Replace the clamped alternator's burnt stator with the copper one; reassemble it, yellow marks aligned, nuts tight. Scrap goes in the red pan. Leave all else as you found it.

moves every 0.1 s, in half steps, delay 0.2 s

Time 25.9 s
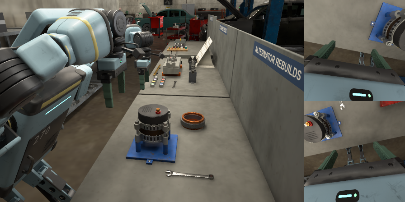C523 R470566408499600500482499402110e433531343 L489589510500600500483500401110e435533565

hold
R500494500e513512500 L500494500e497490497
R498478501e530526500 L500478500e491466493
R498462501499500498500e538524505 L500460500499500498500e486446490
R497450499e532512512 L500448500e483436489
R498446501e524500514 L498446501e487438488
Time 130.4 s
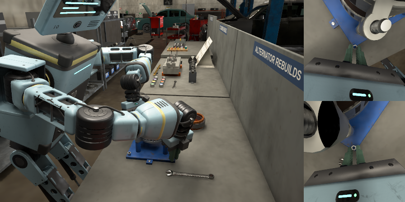C523 R516639430488598517582500557012e459573378 L479635482511598484418500443012e489562564

hold
L500504500
L500502500500500500500
hold
R500502500500502500510 L500502500500500500510
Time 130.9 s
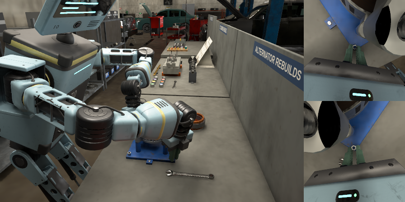C523 R516639430488598517582500557012e459573378 L479638482512598483418500443012e489565564

R500500500500502500509 L500500500500500500509
L500496500
R500496500
R502490499 L501490502
R504468494 L496470506
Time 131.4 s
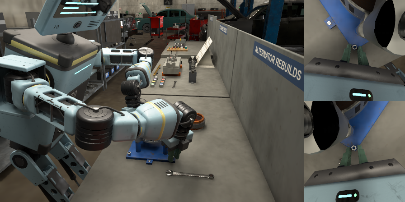C523 R516640430488598517582500557021e459573378 L479638482512598483418500443021e489564564

R508442489499502498500 L499448512500502500500
R509416487496518497500 L528444520503512501500
R508402489495534498509e495446485 L564452527506522504537
R509388491495550498500e492436484 L590462530507530505500
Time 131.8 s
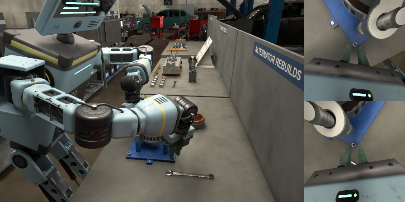C523 R517631428489598517584500555021e459568376 L479630484512598483417500444021e488559568

R508382489492560497500e492436488 L604472532507534505500
R505378493490566498500e494434496 L611474533509534505500
R497382504489570501500 L611474533510536502500
R476406529488574503500e499440512 L607476532509536500500
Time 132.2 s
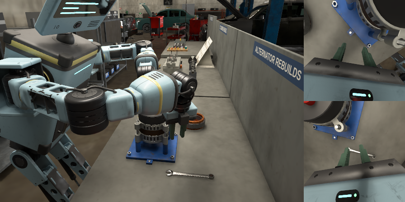C523 R519606426498599514598499519030e457553374 L499623490505599487407499464058e487554573

R456434557488574503500e501432520 L603478530509534500500
R444464576488570503500e504440527 L606476531509534500500
R436488584491564504500e513462536 L609476532509534500500
R446500571494550505500 L609478532508534498500
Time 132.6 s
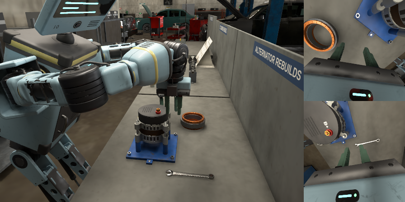C523 R512587436502600504591500460030e458540378 L526617498500600493400499492058e488553569

R463502547497534504500 L603484530510534497500
R479500526499520503500 L580502523508526498500
R492500511 L544526512505514497500
L519532506e503510483
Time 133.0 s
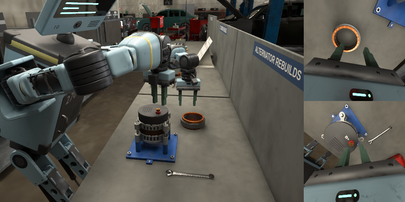C523 R503587447500600500577500436030e460536383 L547614504499600499401499515058e490554556

L507518501501502497500
L502502499
hold
hold
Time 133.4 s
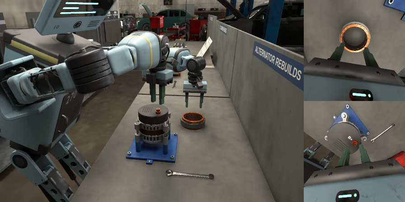C523 R502587448500600500576500436030e460536383 L549618504500600500402500518058e490556554

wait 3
R503500501
hold
hold
R500502500500500500491
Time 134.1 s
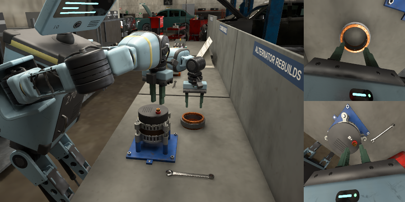C523 R503587448500600500576500436030e460537383 L549618504500600500402500518058e490556554

R500518500
R502534499
R502536499
R500528500498500501495
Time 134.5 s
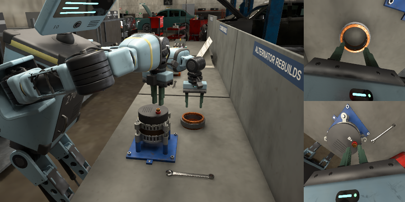C523 R503590448500600500577500436021e461538383 L549618505500600500402500518058e490556554

R500516500
R500510500
R500508500
R500508500
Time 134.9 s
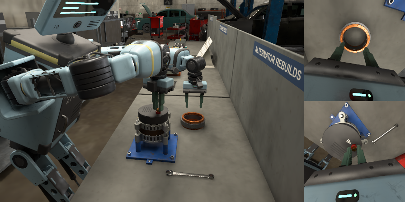C523 R503595448500600500577500436016e461541383 L549618505500600500402500518058e490556554

hold
R500502500
R500500500502500499484
hold
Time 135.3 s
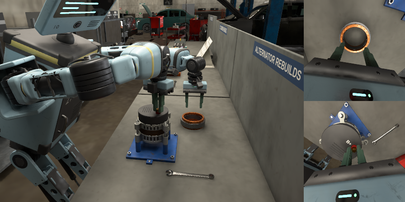C523 R503596448500600500577500436016e461541383 L549618505500600500402500518058e490556554

hold
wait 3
R500490500
R500474500
R500448500e493466503
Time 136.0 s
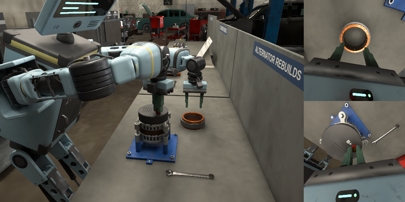C523 R503595448500600500577500436012e461541383 L549618504500600500402500518058e490556554

R499428498e492462506
R490418485e483464493
R479426466e475472476
R461454434e454484442
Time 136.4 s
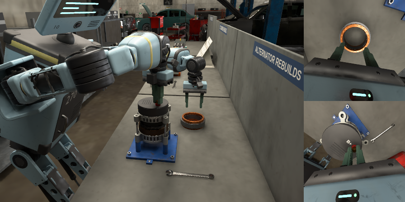C523 R502583447500600500576500436012e459535383 L549618505500600500402500518058e490556554

R443484405e437504415
R435496389e420514403
R434498387e414520411
R436498391e410524419
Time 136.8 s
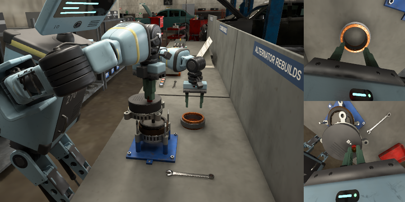C523 R492577428501600500576499436012e446534367 L549618504500600500402500518058e490556554

R436502396e404528427
R442526404e407538436
R450554415e415546448
R468580444e440548464
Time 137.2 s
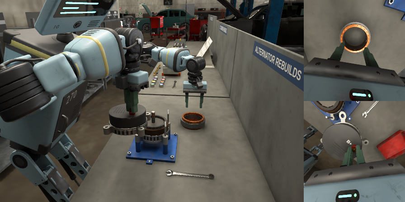C523 R478580405501600500576499436012e426541351 L549618504500600500402500518058e490556554

R484596472e464542482
R496602491e484536490
R499604498e496534495
R501600502e504530500
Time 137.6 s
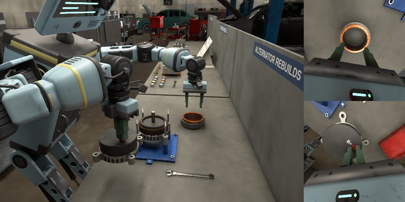C523 R474603397500600500577499436012e416550345 L549618504500600500402500518058e490556554

R498594501e504528500
R498570501e505522502
R500544500
R501524502
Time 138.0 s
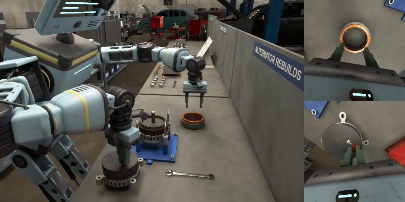C523 R473621397500600500577500436012e417557345 L549618504500600500402500518058e490556554

R499518503
R501506502
hold
hold
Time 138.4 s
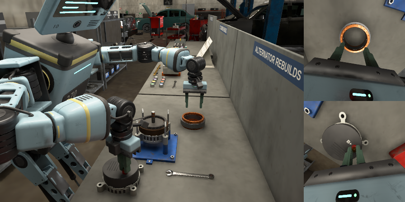C523 R474625397500600501577500436012e418558345 L549618504500600500402500518058e490556554

R498502501498502501516
hold
hold
hold
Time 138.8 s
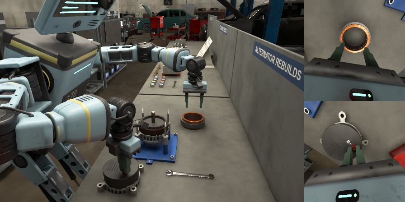C523 R473625397500600500576500435026e418558345 L549618504500600500402500518058e490556554

R500496500
R501470502500498500500
R503440507500494500530
R514422533500480500500
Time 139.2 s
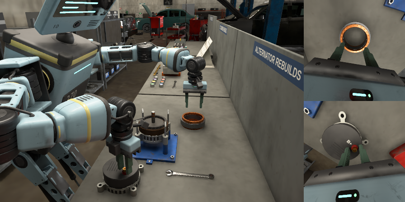C523 R474621398500600500577500436035e418557345 L549618504500600500402500518058e490556554

R526418563500464500500e559464525
R535420581500452500500e577454538
R537426589500448500500
R540438596500446500500
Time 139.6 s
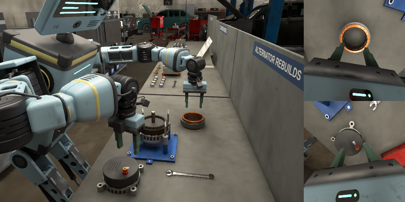C523 R478606409500600500590500456058e428550350 L549618505500600500402500518058e490556554

R542458604500446500500
R547474611500446500500e590478581
R548490612500448500500e586484589
R547498611500450500500e577488594
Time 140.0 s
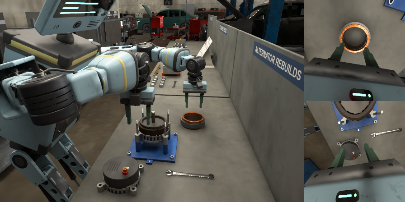C523 R489596434499600500600501500058e448544365 L549618504500600500402500518058e490556554

R542500604500452500500
R533500582501464497500
R524502553501476497500
R512500525502488499500
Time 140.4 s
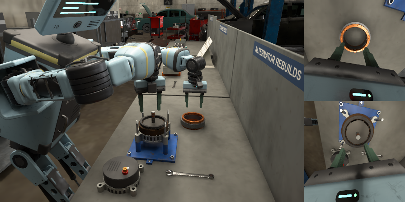C523 R497596453499600500596501529058e462542384 L549618505500600500402500518058e490556554

hold
hold
hold
hold
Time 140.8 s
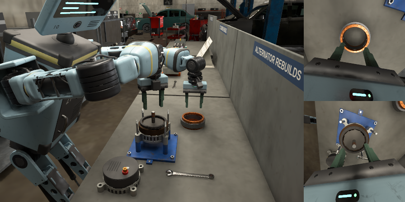C523 R498596456500600500594500534058e464543387 L549618504500600500402500518058e490556554

R501526497 L499526498
R498552496 L498550496
R498562496 L497558495
R499554498499500498500e502518499 L498548496
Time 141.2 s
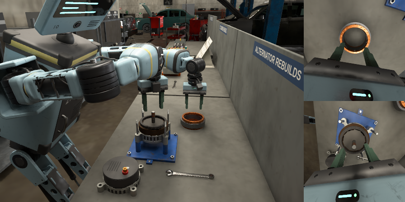C523 R498601456500600500594500534058e464546386 L549623504500600500402500518058e490559554

R500542500e503514501 L497538499
R500530500 L500528500
R500520500 L501520502
R500506500500500500524 L503506501500500500524
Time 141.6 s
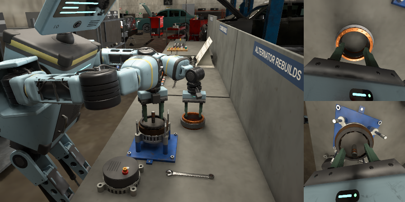C523 R498611456500600500594500534058e465550386 L548633504500600500402500518058e490564553

R500504500
R500504500 L499502498
hold
hold
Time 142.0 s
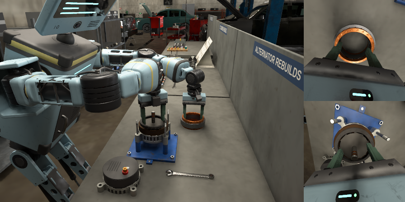C523 R498612456500600500594500534073e465551386 L549633504500600500402500518073e490564552

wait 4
R500490500 L500482500
R500474500 L500460500
R498448501 L502424499
R496422502 L499396498e498442505
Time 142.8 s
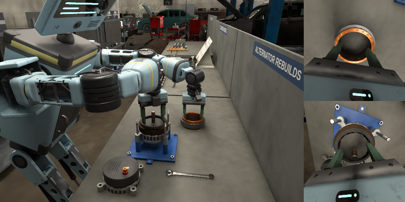C523 R498611456500600500594500534073e465550386 L548633504499600500402499518073e490563553

R495406503 L495378498e498432501
R496402495 L495370498e495432498
R501416466 L488368488e493436495
R502438430 L472374474e491438491
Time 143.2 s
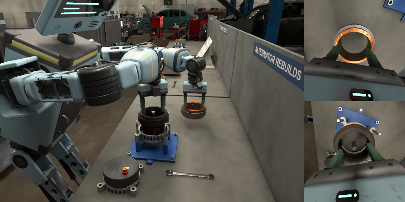C523 R498596456500600500594500534073e463542386 L549611504500600501402500518073e490550554

R501464397500500500500 L446396448e489446492
R504482380 L426422429e490454489
R505492378 L413458418e494472483
R505492378 L407478414e496482478
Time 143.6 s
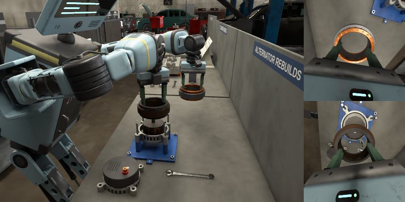C523 R499586439500600500594500534073e454540373 L541588496500600500402500518073e488539552

R505492378 L403492411e496484469
R505492378e443510448 L405490410e492480461
R502492377500500500500e448506456 L403492411
R505488378e451504464 L406490412498500501500
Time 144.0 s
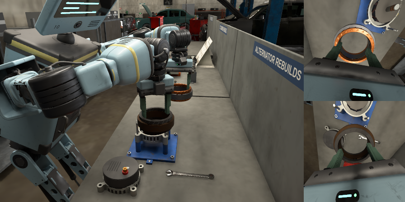C523 R501586412500600500594500534073e442544360 L521585478500600501402500518073e487536546

R505492378 L410498419
R506492379 L423506428
R504492380 L451528455
R506492379 L479548484
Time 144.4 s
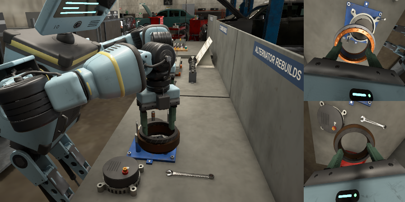C523 R502586385500600500594500534073e432546353 L502586459500600500402500517073e485534534

R507492381e482498491 L496552502
R508492383e492494497 L500542504
R505500382e503498501 L499520503
R504516385e506504504
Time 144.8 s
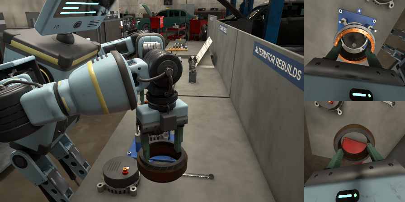C523 R504586358500600500594500534073e428547350 L497597455500600500402500517073e487541532

R506544397 L498492501
R506570417
R506590444
R505598469
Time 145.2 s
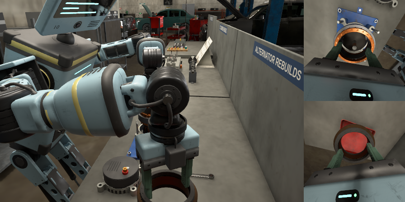C523 R505595334500600500594500534073e430551351 L497599455499600500402500518073e487541532

R501582488
R500554500
R501522506
hold
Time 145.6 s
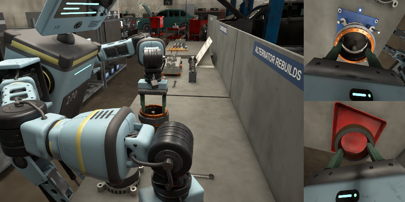C523 R505615327500600500594501534073e431559351 L498599455499600500402499518073e487541532

hold
hold
hold
hold
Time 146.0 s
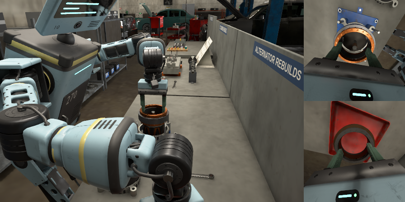C523 R505617327500600499594501534073e432559351 L498599455499600500402499518073e487541532

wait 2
R498496501 L496492502
R501524502 L495498504
R503550501e505514506 L495504504
R501552502 L497510504
R500536500 L497514504
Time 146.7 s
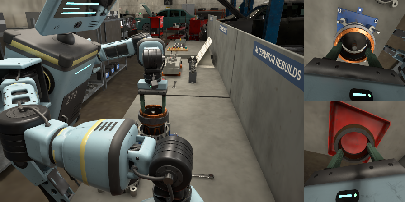C523 R506622327500600500594500534073e433561352 L497600455500600500402500518073e487542532

R496522502 L497518504e500500500
R496512502 L497516504e501504497
R498502501 L496514502e501506497
R498498501500500500500 L496512502
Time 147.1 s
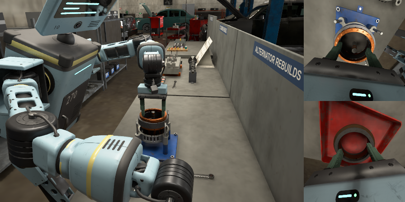C523 R506632327500600500594500534073e434564352 L497606455500600500402500517073e487544532

L500512500
L500510500
L498508501
L498508501
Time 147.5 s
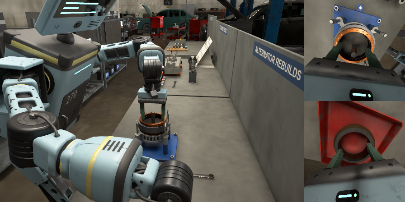C523 R506632327500600500594500534073e434564353 L497610456499600500402500518073e488546532

L498502501
hold
hold
hold
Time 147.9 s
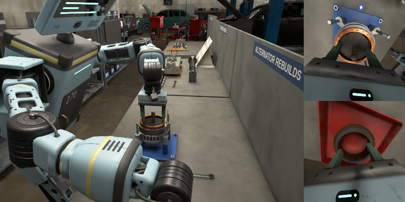C523 R506632327500600500594500534073e434564353 L497612456500600500402500517073e488547532

hold
hold
R498498501500500500490 L498500501500500500490
R498498501500500500490 L498500501500500500490
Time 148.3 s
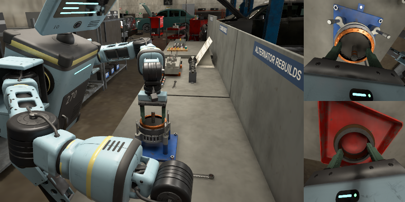C523 R506632327500600500594500534073e434564353 L497612456500600500402500518073e488547532

R498498501500500500490 L500500500500500500488
hold
hold
R498498501500500500488
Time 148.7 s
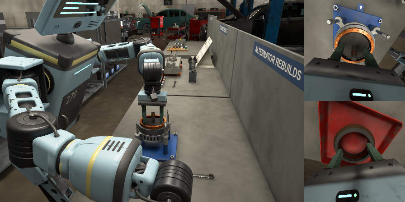C523 R506632327500600500594500534070e434564353 L497612456500600500402500518059e488547532

hold
hold
R502488499 L500490500
R500460500 L500460500
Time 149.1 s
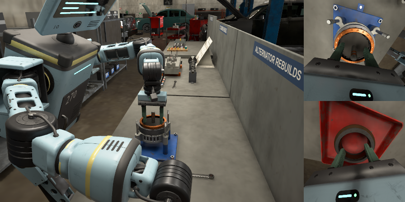C523 R506632327500600500594500534058e434564353 L497612456500600500402500518059e488547532

R498432505500502500500 L500430504
R489418519500508500500 L497414517e494452519
R482428540500518500472 L496418538500500500482e495452540
R468462567500530500500 L493442568e500464569
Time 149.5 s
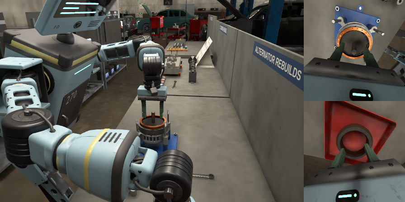C523 R506622328500600500594500533058e431559351 L497602456500600500402500518059e487541534

R458494587503538501500e443494474 L492468593500498500500e503480592
R453502601503544501500e445496478 L491474609e497484608
R450502611502548499500e454498482 L488470617501498502500e489484614
R447506615501548502500e463502487 L487472620501498502500e483490615
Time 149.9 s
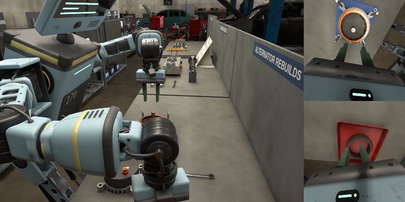C523 R497614346500600500600500506030e419557346 L495590475500600500401501517041e487535553

R447504615501548502500e474500493 L489470619e471492614
R447506615503550501500 L489472619e463494611
R449506614503550501500 L487474620501498502500
R450504611501548502500 L487472620
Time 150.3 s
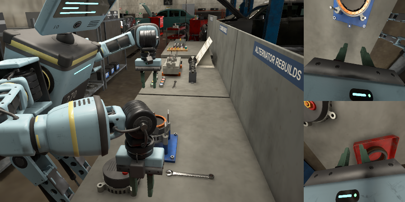C523 R487615368500600499597499474030e413557343 L493584498500600499401500516041e481533578

R450504607501546502500 L489472614
R460504586503538501500 L492478593
R473504560503526501500 L494486565502498499500e464506549
R488502530503514501500 L498492532e478496524
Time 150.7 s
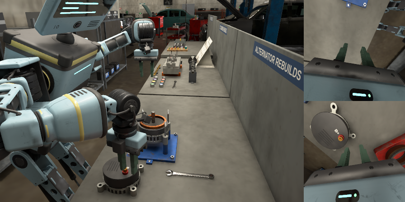C523 R476616391500600499582499443030e415558344 L491578523500600499401500515041e470536599

R496502511 L500498509
L502500499501500502500
hold
hold
